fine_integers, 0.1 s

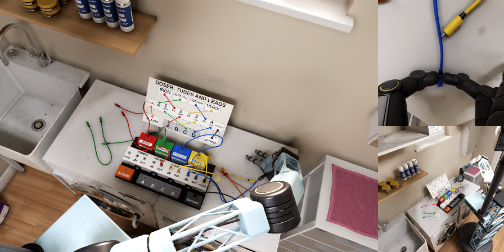R 842 -200 5, 8 7 -99, 29 95 9, 5, tips 0 -16 158, 30 120 161, 0 12 160, -30 119 162. Base. Camera 169 -161 1401, 39 28 -88, 64 -76 5
84228,-20020,505,4491,30390,1275,477,0,-1603,15761,3034,12031,16077,0,1204,15971,-3034,11873,16214,0,0,0

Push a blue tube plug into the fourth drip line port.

84242,-20025,1057,4491,30389,1280,0,0,-1268,15609,3034,11853,16256,0,762,15764,-3034,11806,16246,10,0,-4
